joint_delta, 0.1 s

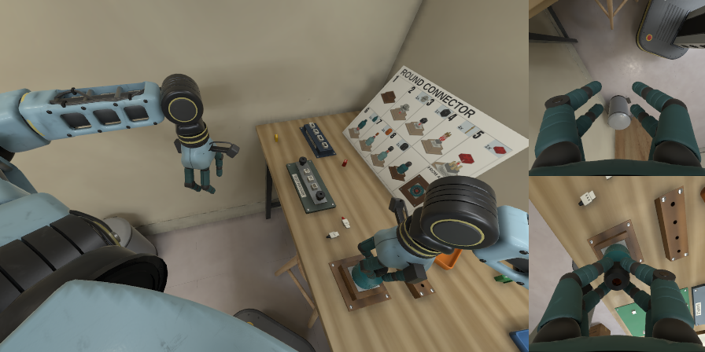R joints 71 45 -74 131 82 -100 156, 338 -116 917, -1 0 -100, 30 -95 -1, 8, tips 19 -12 130, 19 12 130, -19 14 130, -19 -14 130. L joints -21 97 24 133 97 -88 62, 347 312 951, 0 0 -100, -96 -29 0, 40, tips 18 28 131, 19 -28 131, -19 -28 131, -19 28 131. Torso joints 659. Base. Camera 122 36 1355, 57 29 -77, 45 -89 0

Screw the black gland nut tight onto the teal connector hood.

R494499504500496498591492t500508496i500487494m500486494r500514494 L500500500500500500500499t500500500i500500500r500500500 B500500500
